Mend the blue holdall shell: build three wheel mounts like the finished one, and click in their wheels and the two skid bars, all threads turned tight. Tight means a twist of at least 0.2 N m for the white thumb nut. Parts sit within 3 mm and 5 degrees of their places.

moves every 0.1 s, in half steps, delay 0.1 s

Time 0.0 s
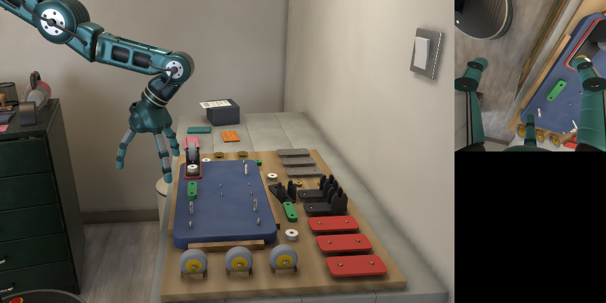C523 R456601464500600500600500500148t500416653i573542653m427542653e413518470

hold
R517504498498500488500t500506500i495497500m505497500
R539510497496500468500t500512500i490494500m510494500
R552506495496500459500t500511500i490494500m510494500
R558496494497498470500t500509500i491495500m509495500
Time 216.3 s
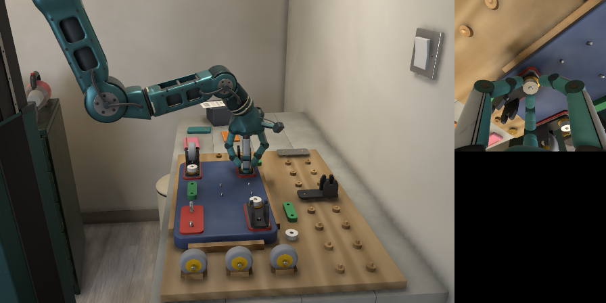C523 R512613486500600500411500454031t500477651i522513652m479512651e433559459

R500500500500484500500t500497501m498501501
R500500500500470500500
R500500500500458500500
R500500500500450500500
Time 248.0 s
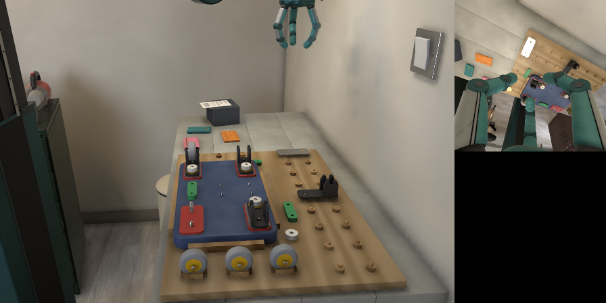C523 R548538529500600500502500400050t500466652i529517653m471517652e489501486

R506496506
R503502501
hold
hold
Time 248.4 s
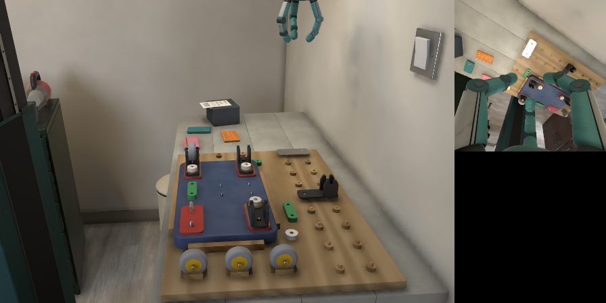C523 R549536531500600499506499400050t500466652i529517653m471517652e491490487

hold
R500502500
R500506500
R500514500e500516500
R500524500e500526500
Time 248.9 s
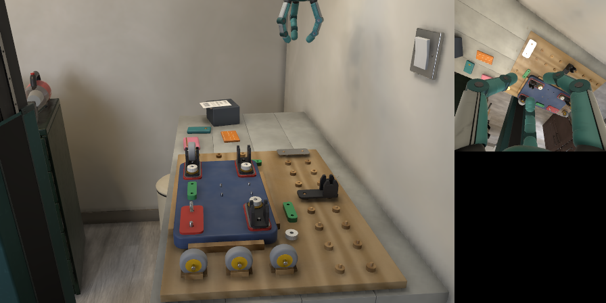C523 R549536531500600500506500400050t500466652i529517653m471517652e491491487

R500532500e500534500
R502536499e500538500
R500546500e500546500
R500550500e499550498
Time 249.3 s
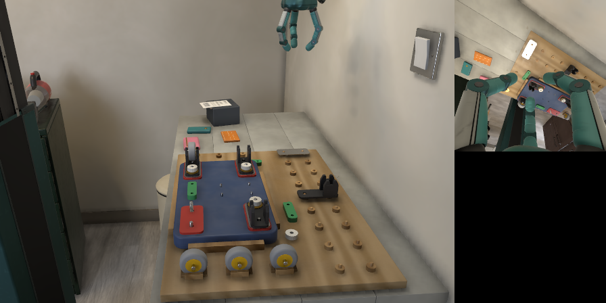C523 R549543531500600500506500400050t500466652i529517653m471517652e491498487

R500556500e499554498
R500558500e499554498
R500554500e499552498
R500548500e500548500
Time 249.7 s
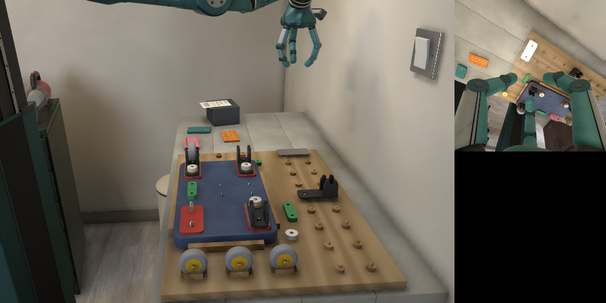C523 R549554531500600500506500400050t500466652i529517653m471517652e491508487

R499546498e500548500
R499544498e500546500
R500546500e500546500
R500546500e500546500
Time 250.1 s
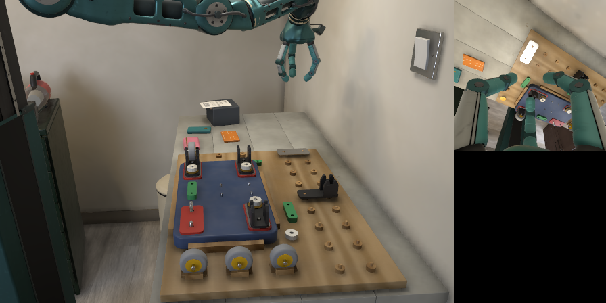C523 R549564531500600499506499400050t500466652i529517653m471517652e490518487

R500548500e500548500
R500548500e500548500
R500544500e500546500
R500544500e500546500
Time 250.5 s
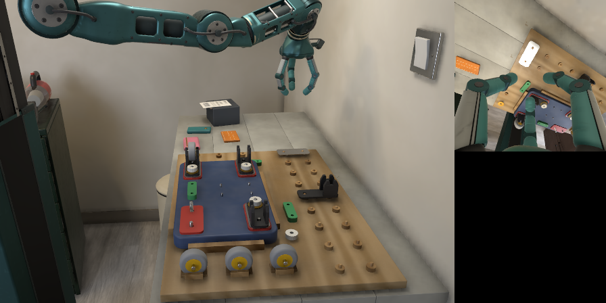C523 R549574531500600500506500400050t500466652i529517653m471517652e490528487

R500544500e500548500
R500548500e500548500
R500550500e500550500
R500548500e500548500
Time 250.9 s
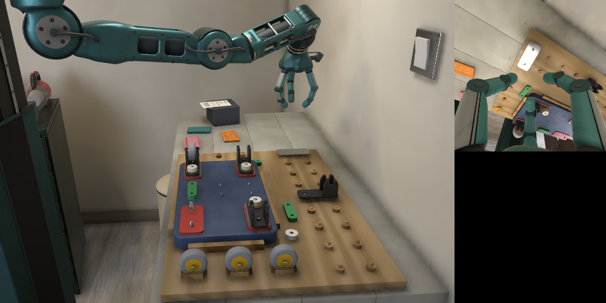C523 R549584531500600500506500400050t500466652i529517653m471517652e491538487

R500546500e500548500
R500546500e500548500
R500548500e500548500
R500548500e500548500
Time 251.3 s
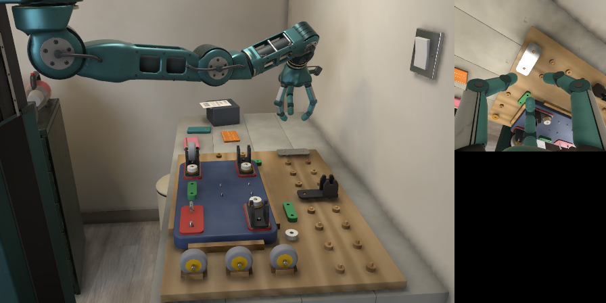C523 R549594531500600500506500400050t500466652i529517653m471517652e490548487

R500546500e500548500
R500546500e500548500
R500548500e500548500
R500546500e500548500
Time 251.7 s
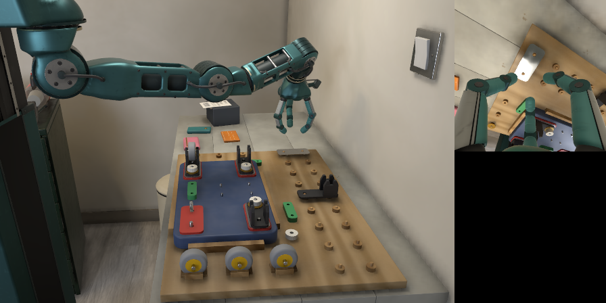C523 R549604531500600500506500400050t500466652i529517653m471517652e491558487

R499540498e500544500
R499530498e502538499
R500522500e502526499
R500514500
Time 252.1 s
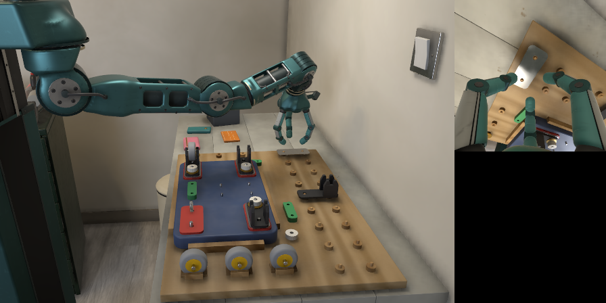C523 R549612531500600499506499400050t500466652i529517653m471517652e491567487

hold
R500502500
hold
hold
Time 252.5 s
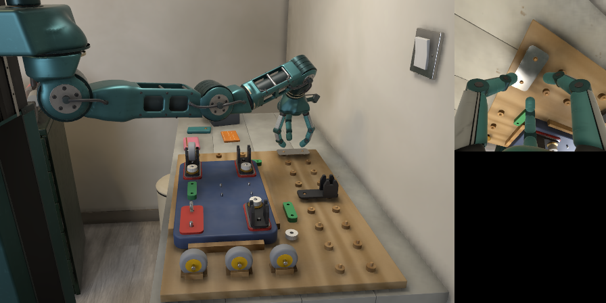C523 R549614531500600500506500400050t500466652i529517653m471517652e491569487

R500510500t500497500i502501500m497502501
R499518498502498499500i503502500
R499526498m497502500
R499530498
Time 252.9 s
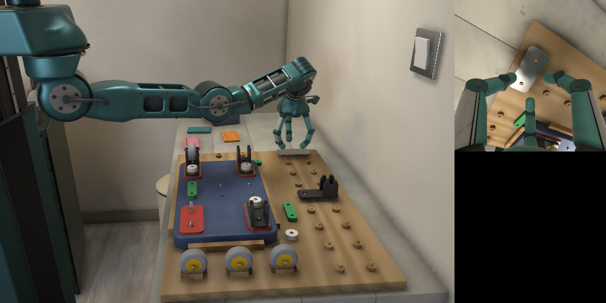C523 R549616531500600500507500400054t500464652i531518653m469518653e490570487

R500526500
R500518500
R500508500
hold
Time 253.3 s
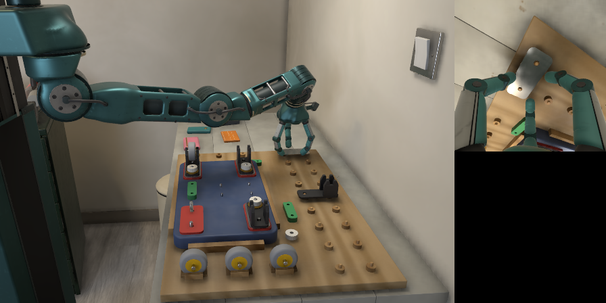C523 R549621530500600500507500400057t500464652i532519653m468519652e490573487

hold
hold
Rt500505500i495497500m504497500
Rt500511500i490494500m509495500
Rt500512500i489494500m510494500
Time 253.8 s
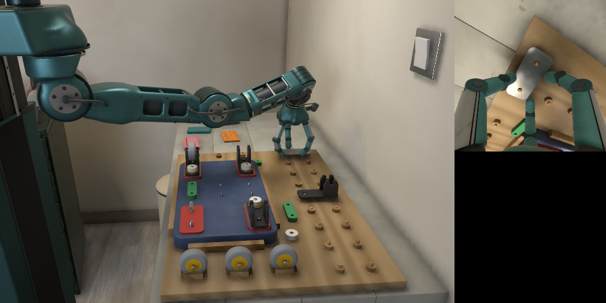C523 R549621530501600500507500400052t500466652i530517653m470517652e490573486

Rt500501500i498499499m501499500
Rt500504498i495497497m504498498
Rt500505497i494496496m505497497
hold
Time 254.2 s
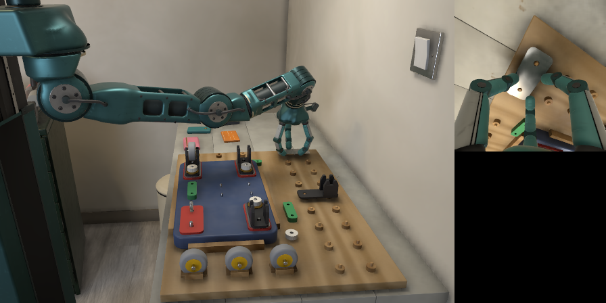C523 R549621530501600500507500400044t500469653i526515652m474515652e490573486

Ri495497498
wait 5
R500498500
R500494500
R500490500
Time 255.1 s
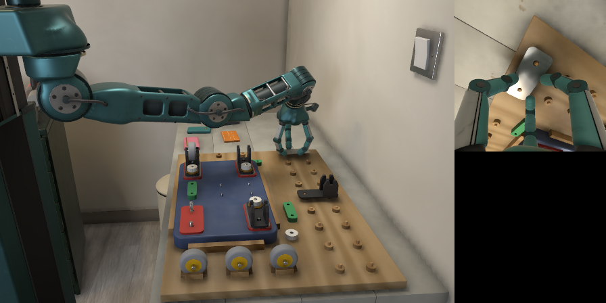C523 R549621530500600500507500400043t500468653i525514651m475514651e490573486

R500488500
R500486500
R500488500
R500492500
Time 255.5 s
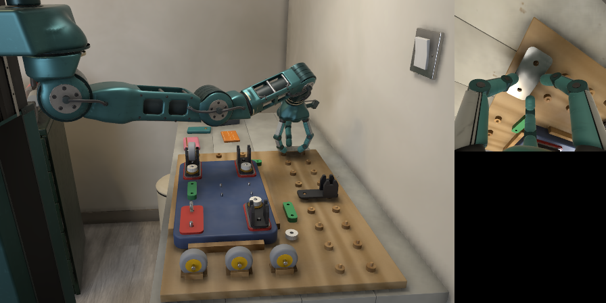C523 R549618530501600500507500400043t500468653i524514651m475514651e490572487

hold
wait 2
R499498498
R499490498e500492500
R500480500e500478500
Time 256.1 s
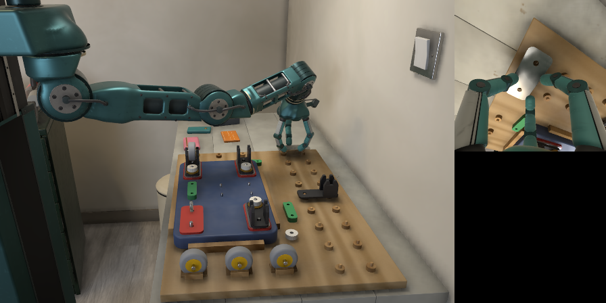C523 R549618530501600500507500400043t500468653i524514651m475514651e490572487

R500468500e500466500
R500460500e500460500
R500452500e502454499
R500444500e502450499
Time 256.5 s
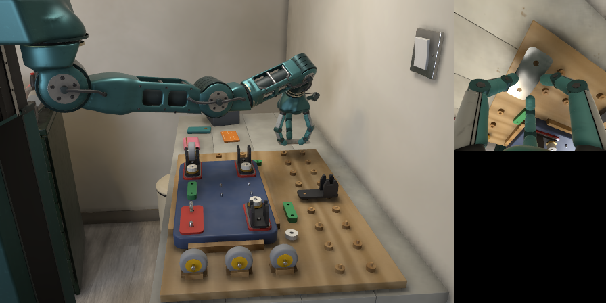C523 R549612530501600500507500400043t500468653i524514651m475514651e490565487

R500444500e502450499
R500450500e500452500
R500452500e500454500
R500456500e500458500
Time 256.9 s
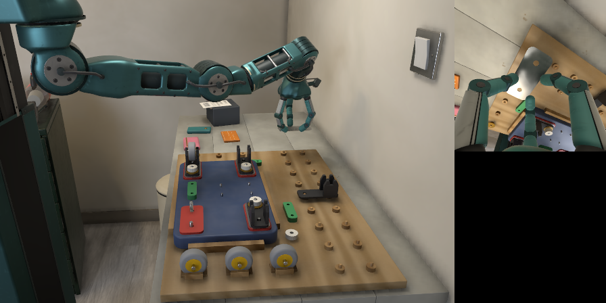C523 R549601530500600500507500400043t500468653i524514651m475514651e490555487

R500460500e500460500
R499462498e500460500
R500456500e500456500
R500456500e500456500
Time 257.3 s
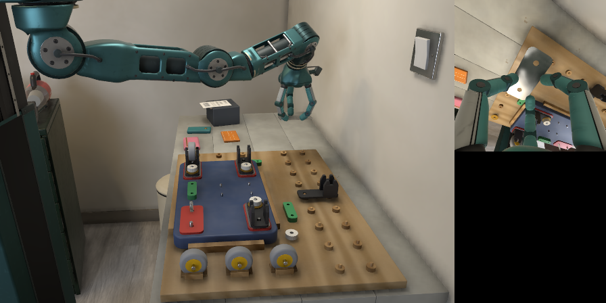C523 R549592530500600500507500400043t500468653i524514651m475514651e490546487

R500456500e500456500
R499456498e500456500
R500456500e500456500
R500456500e500456500
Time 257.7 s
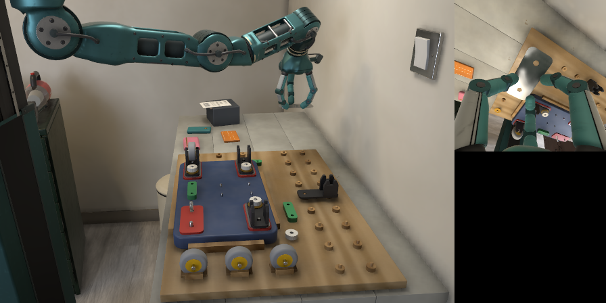C523 R549583530500600500507500400043t500468653i524514651m475514651e490537487

R500456500e500456500
R500454500e500456500
R500458500e500458500
R500460500e500460500
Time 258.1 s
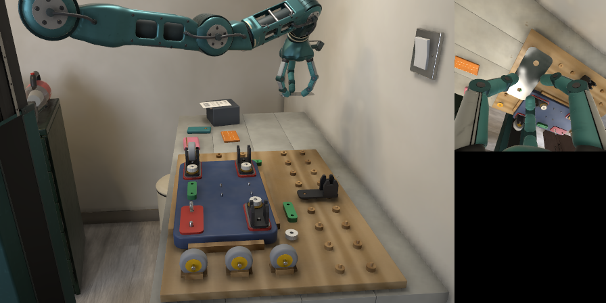C523 R549573530501600500507500400043t500468653i524514651m475514651e490528487

R500460500e500462500
R499462498e500464500
R499470498e499464498
R500482500e499474498
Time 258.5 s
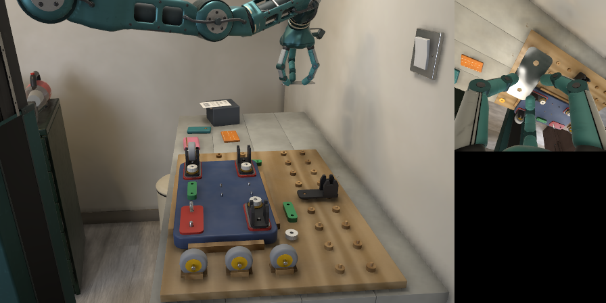C523 R549565530501600500507500400043t500468653i524514651m475514651e490520487

R500492500
hold
hold
hold
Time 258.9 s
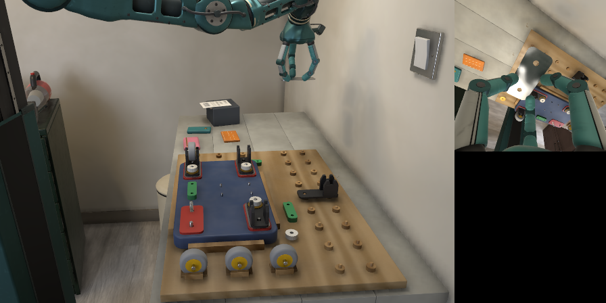C523 R549563530500600500507500400043t500468653i524514651m475514651e490517487

hold
R494502494500504500500
R486508487500510500500
R476516472500518500500
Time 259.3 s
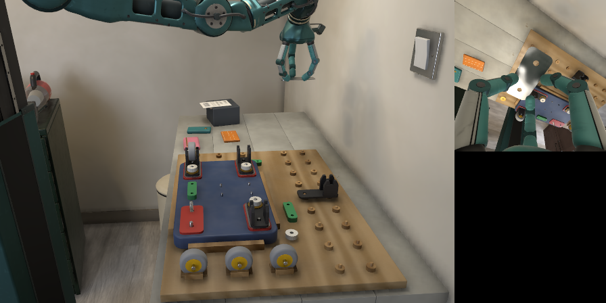C523 R548563530500600500505500400043t500468653i524514651m475514651e490518486

R467522461500524500500
R455530447501530502500
R449532439501534502500
R444534435498536501500
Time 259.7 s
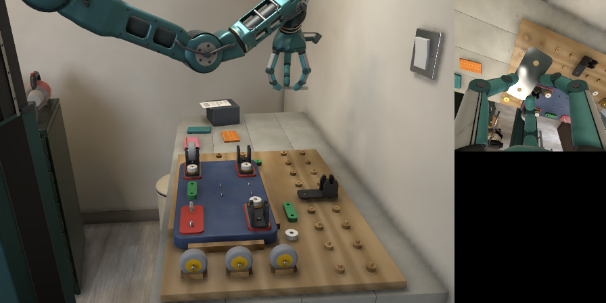C523 R541569521500600501487501401042t500468653i524514651m475514651e484538482

R446534434498538501500
R446536434498538501500
R448534433498536501500
R448534433500534500500
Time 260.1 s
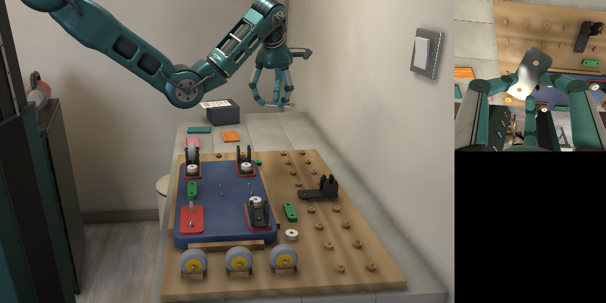C523 R530576507501600500460501408042t500468653i524514651m475514651e474556474

R448532433500534500500
R447532431499534503500
R447532431499534503500
R447534431498534501500
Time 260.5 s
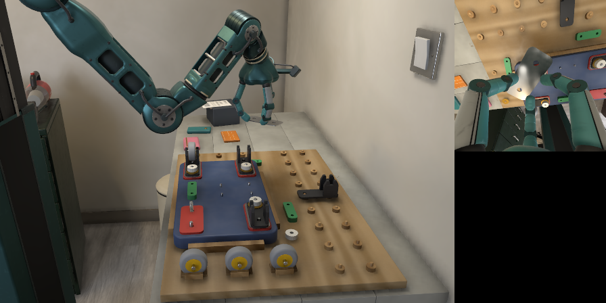C523 R519583492500600501439501421042t500468653i524514651m475514651e462569466

R446534429498536501500
R443532428498536501500
R443532428498534501500
R443532428500534500500
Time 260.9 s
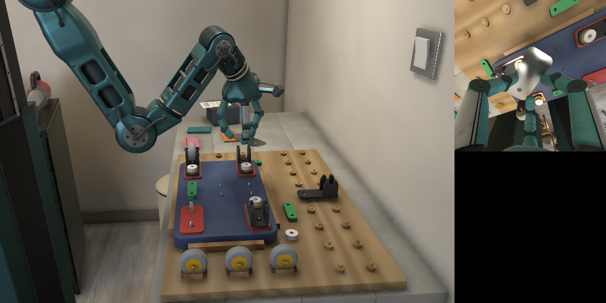C523 R507590477501600501421501439042t500468653i524514651m475514651e448578459

R441532429500534500500
R440532428498532501500
R441530429499532503500
R441528429499532503500
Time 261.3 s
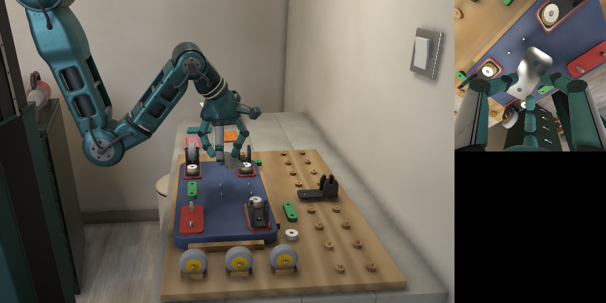C523 R495597462501600501409501460042t500468653i524514651m475514651e432583454

R442526431498532501500
R442526431498530501500
R445526436498528501500
R453524446498524501500
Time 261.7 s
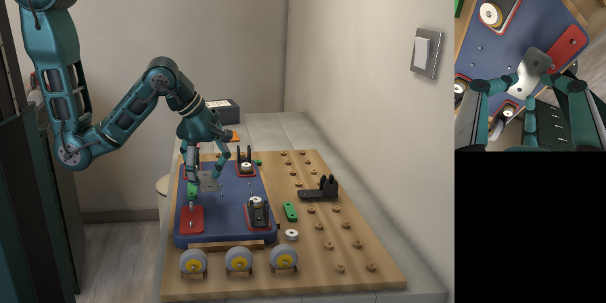C523 R483602448500600501402500481042t500468653i524514651m475514651e416585453

R462522459497520499500
R477516474500512500500
R487512484500506500500
hold
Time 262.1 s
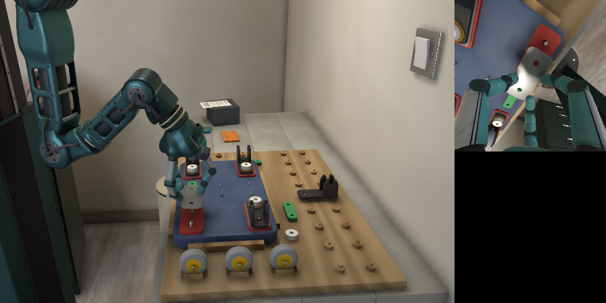C523 R476606440500600501400500494042t500468653i524514651m475514651e406585455

hold
R500498500498500501500
hold
hold
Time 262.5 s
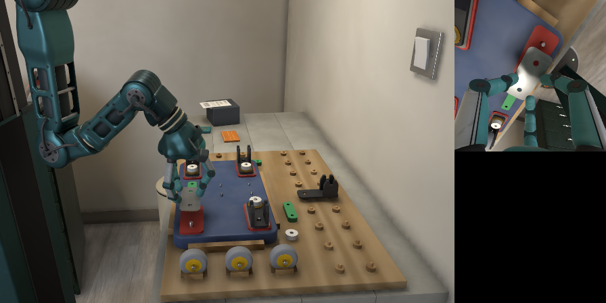C523 R476607439500600500400500494042t500468653i524514651m475514651e406585456

R500500500
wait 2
R501504481499500494500
R501508463499500489500
R501508463500500491500
R500504475501500493500
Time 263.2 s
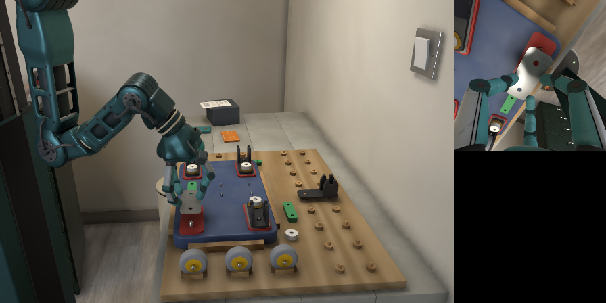C523 R476608436504600500400504494042t500468653i524514651m475514651e404585457

R500506487
R500508496
R500508500
R500506500
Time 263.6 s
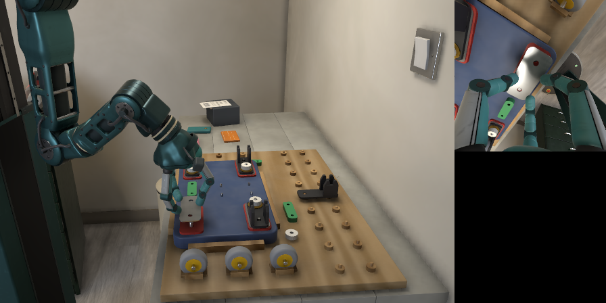C523 R476609432507600500400507494042t500468653i524514651m475514651e404585458

hold
hold
hold
hold
R501508502
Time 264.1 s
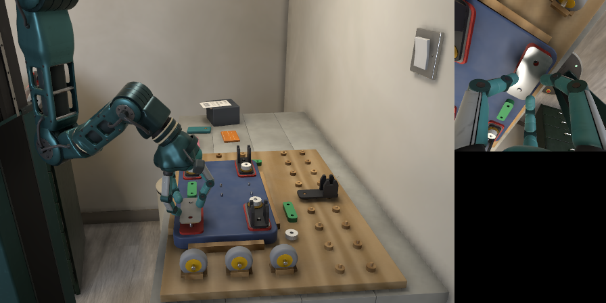C523 R476610432507600500400507494042t500468653i524514651m475514651e403584458

R500516500
R498522501
R500522500
R500516500
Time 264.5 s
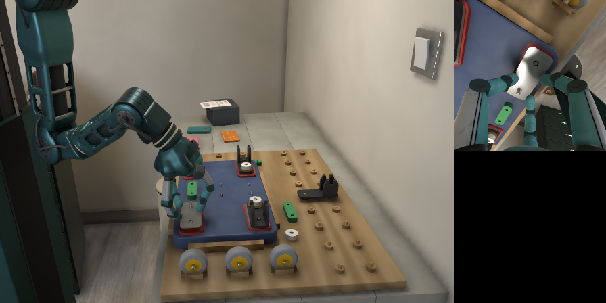C523 R476614432507600500400507494042t500468653i524514651m475514651e402584459

R500510500
hold
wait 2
Rt500503499i499500500m500500501
Rt500498500i505503501m495503501
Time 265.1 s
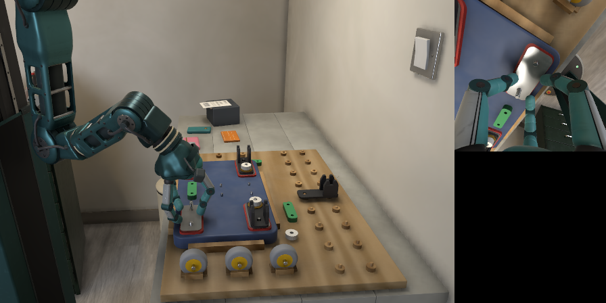C523 R476615432507600500400507494042t500468653i524514651m476514651e401584459

Rt500494499i509505501m492505501
Rt500493500i510506502m490506502
Rt500495500i510506502m490506502
Ri508505502m491505502
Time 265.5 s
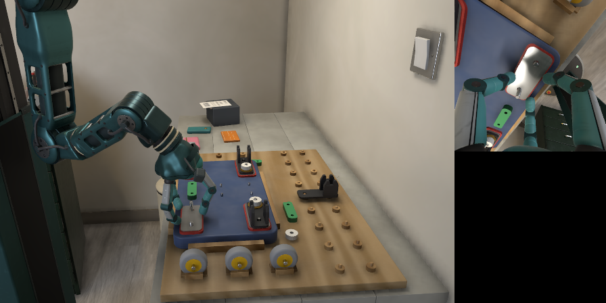C523 R477615432507600500400507494054t500462652i529517652m471517651e401584459

Ri505503501
Ri499500500m492505502
R498502501t500501500i498499499m492505502
R501496502m497502501
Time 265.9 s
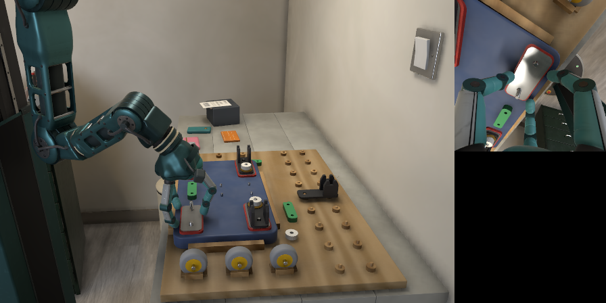C523 R476615432507600500400507494064t500461652i535520653m464521653e401584459

R501484502500498500500m503498499
R504472507500492500500
R511460524500474500500
R520454546498452501500m502499500
